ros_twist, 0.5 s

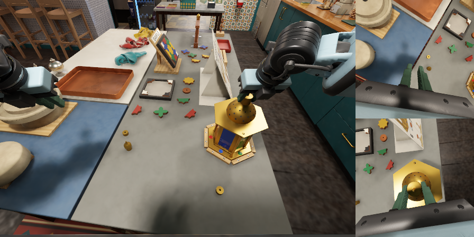R 551 -226 246, 41 -1 -91, 0 -100 1, 33. L 479 335 286, 42 7 -90, 19 -98 1, 16. Base. Head 0 47. Camera 174 0 554, 68 0 -73, 0 -100 0

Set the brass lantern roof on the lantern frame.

right_twist: {linear: {x: 0.000, y: 0.000, z: -0.020}, angular: {x: 0.00, y: 0.00, z: 0.00}}
right_gripper: {position: 0.023}
left_twist: {linear: {x: 0.000, y: 0.000, z: 0.000}, angular: {x: 0.00, y: 0.00, z: 0.00}}
left_gripper: {position: 0.016}
cmd_vel: {linear: {x: 0.000, y: 0.000}, angular: {z: 0.000}}
head: {pan: 0.00, tilt: 0.00}
